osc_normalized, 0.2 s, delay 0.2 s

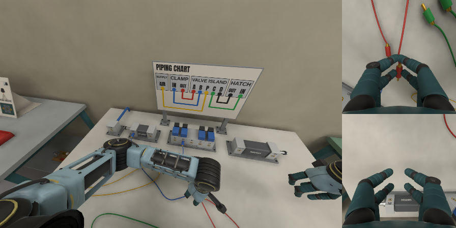R 332 -421 158, 0 0 -100, 0 100 0, 22, tips 19 -19 131, 19 19 131, -19 19 131, -19 -19 131. L 270 -67 66, 0 0 -100, -77 64 0, 0, tips 18 3 131, 19 -6 132, -19 -11 130, -19 11 130. Base. Head 11 43. Camera 133 12 630, 72 14 -68, 19 -98 0

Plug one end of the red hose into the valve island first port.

[0.000, 0.000, 0.000, 0.000, 0.000, 0.000, 0.59, 0.000, 0.000, 0.000, 0.000, 0.000, 0.000, 0.000, 0.000, 0.000, 0.000, 0.000, 0.000, 0.222, 0.195, -0.014, -0.008, 0.002, -0.277, 0.99, 0.000, 0.000, 0.000, 0.000, 0.000, 0.000, 0.000, 0.000, 0.000, 0.000, 0.000, 0.000, 0.000, 0.000, 0.000, 0.000, 0.000]
